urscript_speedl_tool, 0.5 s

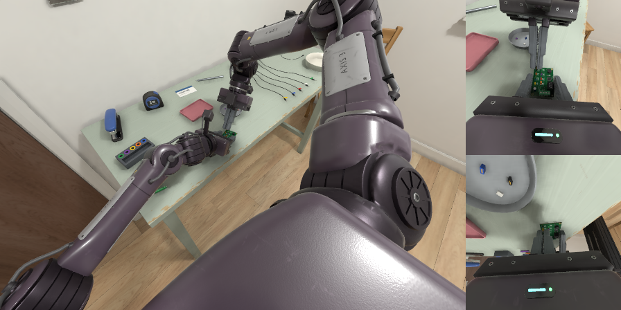R -21 475 505, -30 80 -52, 87 1 -49, 2. L -24 487 464, 41 53 74, 88 0 -48, 44. Camera 502, 0 79 62, 100 0 0

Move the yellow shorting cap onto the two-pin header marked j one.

speedl(in_tool([0.005, 0.000, 0.006, 0.00, 0.00, 0.00]), a=5) # right
rq_move(254) # right
speedl(in_tool([0.000, 0.000, 0.000, 0.00, 0.00, 0.00]), a=5) # left
rq_move(176) # left
